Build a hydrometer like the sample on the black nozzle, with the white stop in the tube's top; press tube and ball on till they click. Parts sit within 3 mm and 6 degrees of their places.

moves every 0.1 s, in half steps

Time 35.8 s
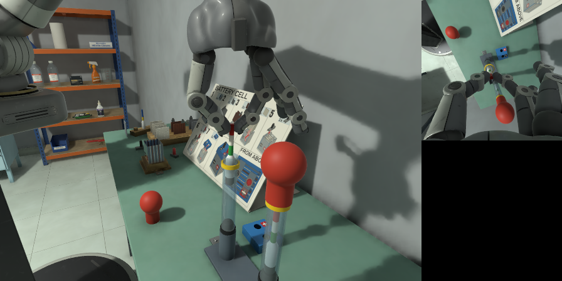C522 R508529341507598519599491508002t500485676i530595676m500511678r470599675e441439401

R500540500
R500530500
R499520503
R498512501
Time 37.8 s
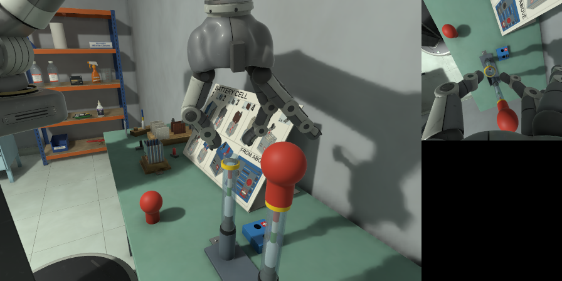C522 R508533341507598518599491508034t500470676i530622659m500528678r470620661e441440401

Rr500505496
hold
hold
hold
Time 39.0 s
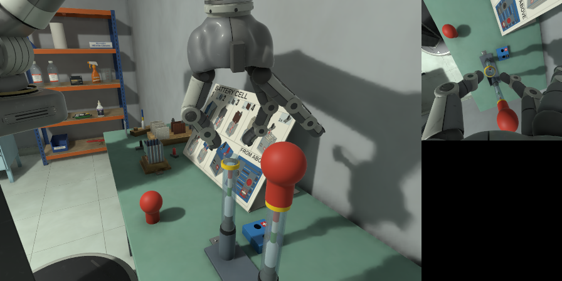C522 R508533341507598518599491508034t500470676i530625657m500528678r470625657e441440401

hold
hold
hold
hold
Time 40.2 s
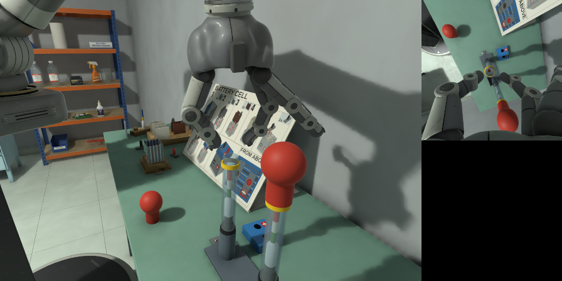C522 R508533341507598518599491508034t500470676i530625657m500528678r470625657e441440401

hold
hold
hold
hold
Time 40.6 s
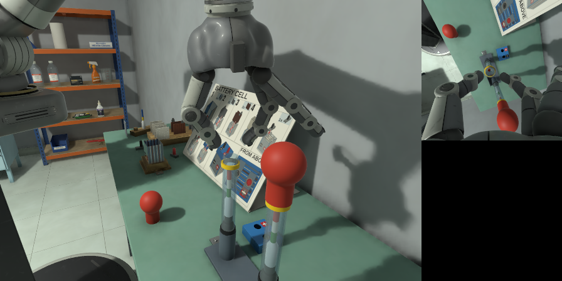C522 R508533341507598518599491508034t500470676i530625657m500528678r470625657e441440401

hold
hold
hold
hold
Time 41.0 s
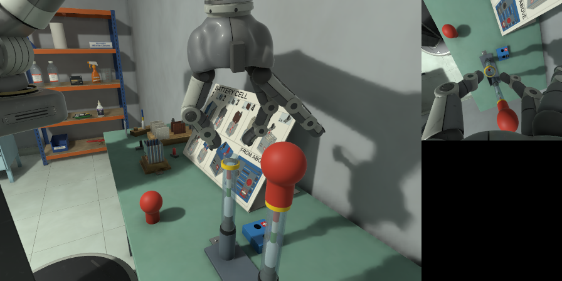C522 R508533341507598518599491508034t500470676i530625657m500528678r470625657e441440401

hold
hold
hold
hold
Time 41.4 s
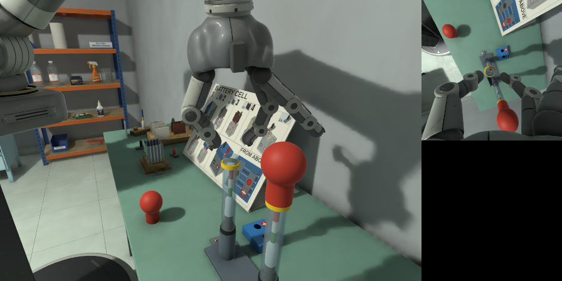C522 R508533341507598518599491508034t500470676i530625657m500528678r470625657e441440401

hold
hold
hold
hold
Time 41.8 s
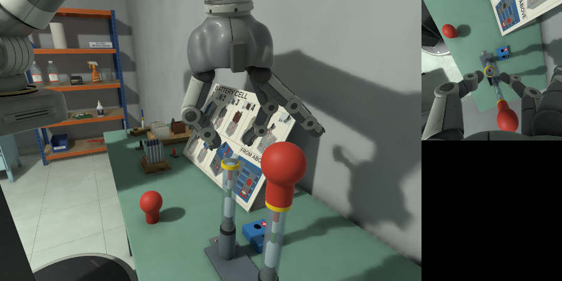C522 R508533341507598518599491508034t500470676i530625657m500528678r470625657e441440401

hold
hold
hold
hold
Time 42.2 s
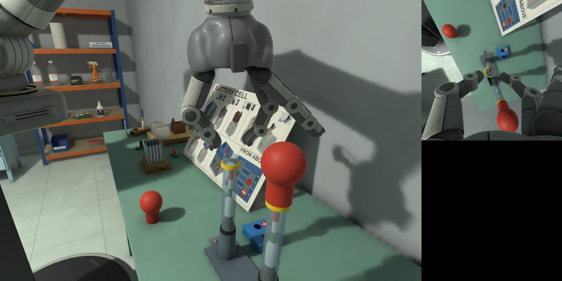C522 R508533341507598518599491508034t500470676i530625657m500528678r470625657e441440401

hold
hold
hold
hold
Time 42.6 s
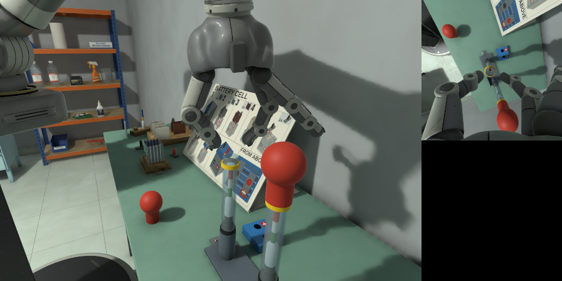C522 R508533341507598518599491508034t500470676i530625657m500528678r470625657e441440401

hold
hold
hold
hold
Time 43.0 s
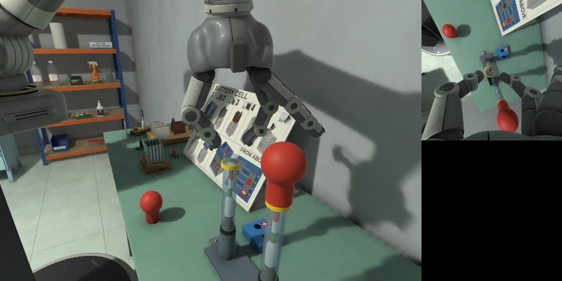C522 R508533341507598518599491508034t500470676i530625657m500528678r470625657e441440401

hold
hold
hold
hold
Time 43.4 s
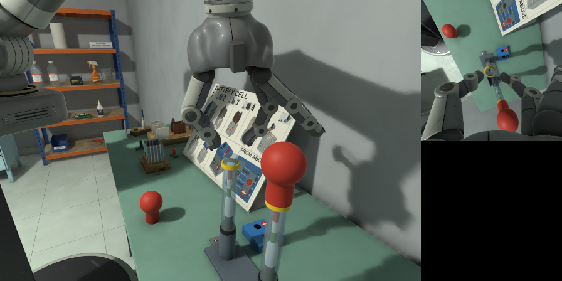C522 R508533341507598518599491508034t500470676i530625657m500528678r470625657e441440401

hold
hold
R496496514500506500500t500498500m500502500
R493492532502510499500
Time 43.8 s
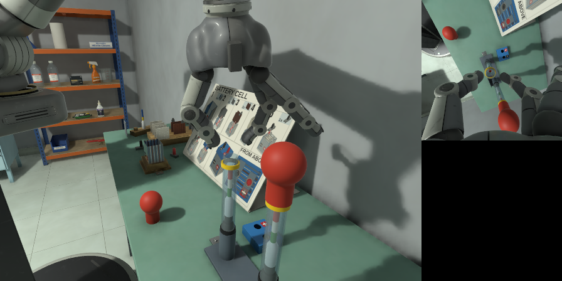C522 R508533343508598518599491505035t500470676i530625657m500528678r470625657e441439402

R490486554502516499500
R486482569504522501500
R483480587505526503500e465470563
R482478596507530502500e458470572
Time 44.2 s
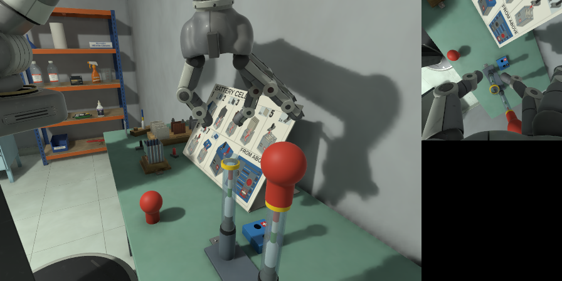C522 R505529360511597520599492487037t500469676i530625657m500529678r470625657e434432414

R482478602506532500500
R479476601506530500500
R479478601506530500500
R480480603506532500500
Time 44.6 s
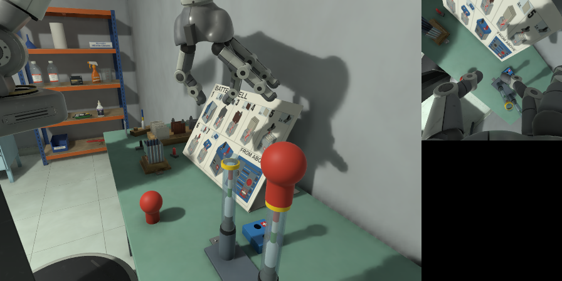C522 R501524383517596521592492462037t500469676i530625657m500529678r470625657e421425429

R481480605506532500500e422462537
R480482603508532500500e408452506
R479486601508534498500e402452483
R479488601506534498500e404456469
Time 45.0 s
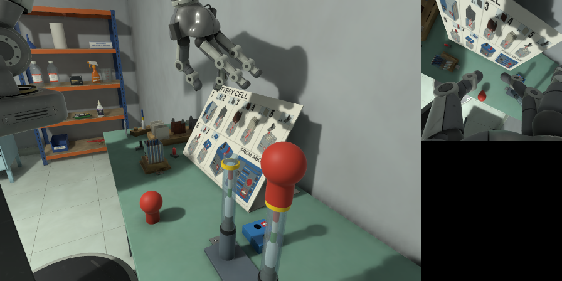C522 R496520406524595520579493439037t500469676i530625657m500529678r470625657e401415432

R481488600506532498500e416464461
R481490594506530498500e429472455
R482494588505530496500e443478453
R485496585505528496500e456484461
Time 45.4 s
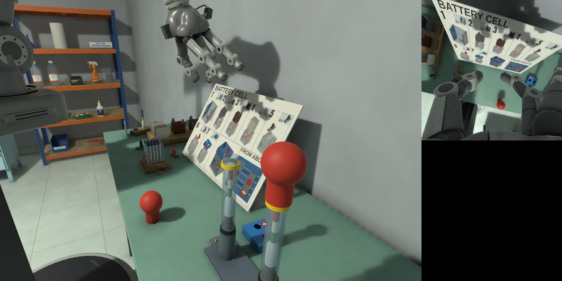C522 R493519424530594518565493424037t500469676i530625657m500529678r470625657e385408422

R484496583505528496500
R485496580505528496500
R484498581505528496500
R484500583503528497500
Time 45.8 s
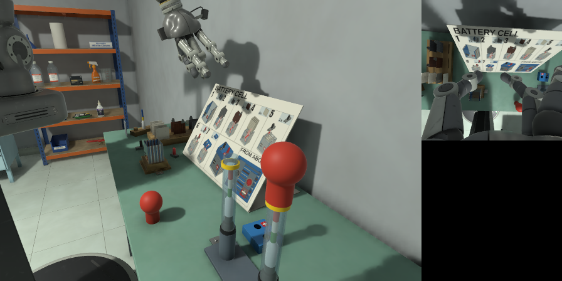C522 R489518442536592514547495412037t500469676i530625657m500529678r470625657e378407420

R483500587503530495500e474508557
R483500591503532495500
R479502599503534495500
R480504603502534493500
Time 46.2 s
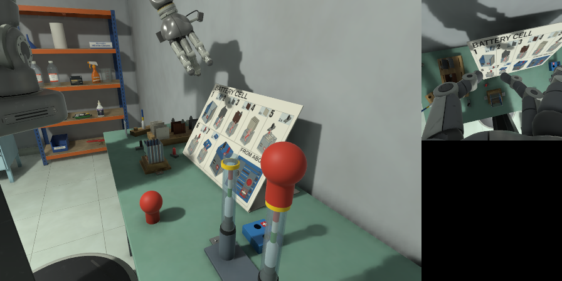C522 R485518466543590504520495402037t500469676i530625657m500529678r470625657e371411438

R481508607502532493500
R481512607502530493500
R482520602503528495500
R482528602503524495500
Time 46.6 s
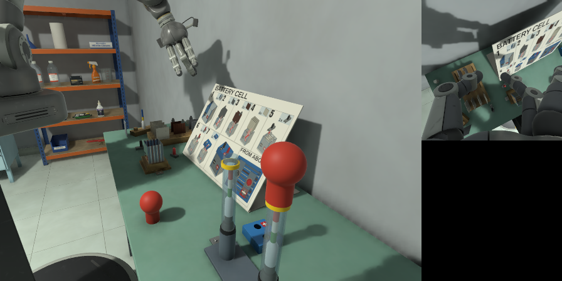C522 R481521489547588495497496400037t500469676i530625657m500529678r470625657e360424463

R483536600501520496500
R483540598501518496500
R483546593501514497500
R484552589501510497500
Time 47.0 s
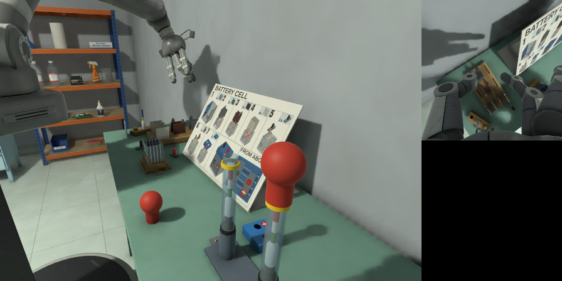C522 R477531511548587488483496401037t500469676i530625657m500529678r470625657e356442481

R485560585499506498500
R486564582
R487568579502500499500
R486570576
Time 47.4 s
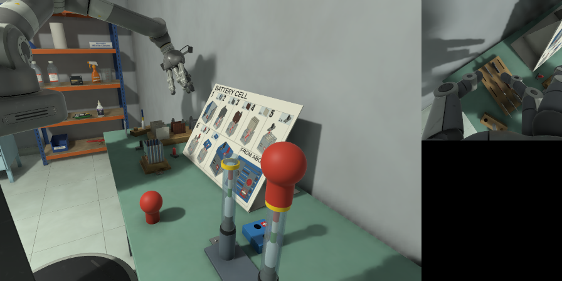C522 R474546529549586487481496402037t500469676i530625657m500529678r470625657e356458492

R486570576
R487570578
R487570578
R488568575
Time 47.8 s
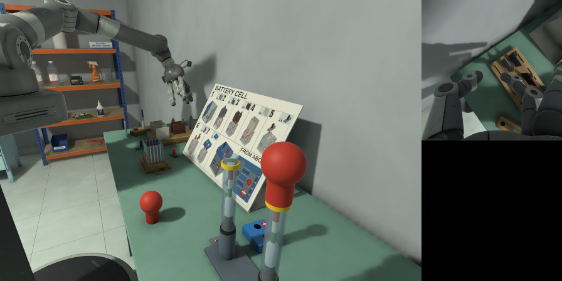C522 R471562546549586487481496402037t500469676i530625657m500529678r470625657e360473499

R487564571
R489558564
R490550556
R494542546
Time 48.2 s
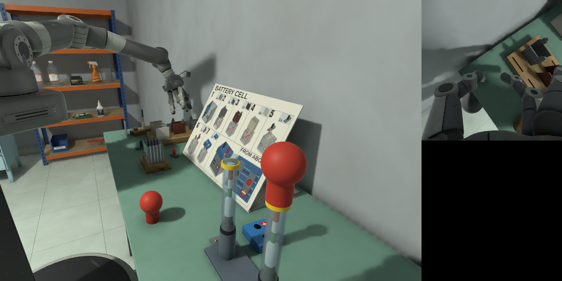C522 R468575560549586487481496402037t500469676i530625657m500529678r470625657e365488502

R494532535
R496524526
R497514518
R499508511
